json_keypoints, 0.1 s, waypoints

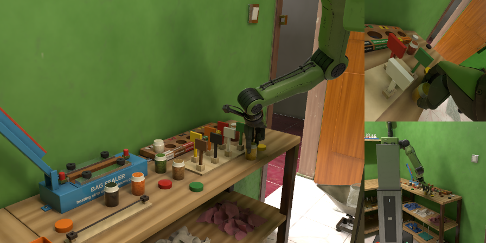R 172 -417 844, 0 0 -100, -62 -78 0, 36, tips 15 20 125, 24 71 126, 6 71 126, -10 41 66. Base. Camera 659 704 1320, -19 -93 -30, -98 20 1
{"arm": {"points": [171.8, -416.6, 964.2, 189.0, -394.9, 844.1, 154.5, -438.6, 844.2], "thumb": [15.0, 19.8, 124.7], "index": [23.5, 70.5, 125.7], "middle": [6.2, 70.6, 125.6], "ring": [-10.1, 40.5, 65.8]}, "base": [0.0, 0.0, 0.000]}

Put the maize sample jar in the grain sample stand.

{"arm": {"points": [171.8, -416.7, 964.2, 184.3, -400.5, 844.2, 159.3, -432.8, 844.2], "thumb": [15.5, 30.3, 122.6], "index": [23.5, 66.2, 124.7], "middle": [6.2, 67.3, 124.1], "ring": [-10.1, 40.5, 63.8]}}
